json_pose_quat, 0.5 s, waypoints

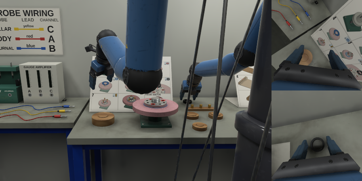R 680 -180 33, 59 -10 -80, -18 -98 0, 64. L 530 312 173, 54 11 -84, 51 -83 22, 84. Base. Camera -420 346 379, 95 -19 -25, -20 -98 1
{"right": {"position": [0.680, -0.180, 0.033], "rotation": [0.026, 0.945, -0.085, 0.316], "gripper": 0.064}, "left": {"position": [0.530, 0.312, 0.173], "rotation": [0.031, 0.915, 0.286, 0.283], "gripper": 0.084}, "base": [0.000, 0.000, 0.000]}

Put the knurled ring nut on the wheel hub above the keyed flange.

{"right": {"position": [0.679, -0.180, 0.018]}, "left": {"position": [0.530, 0.311, 0.173]}}
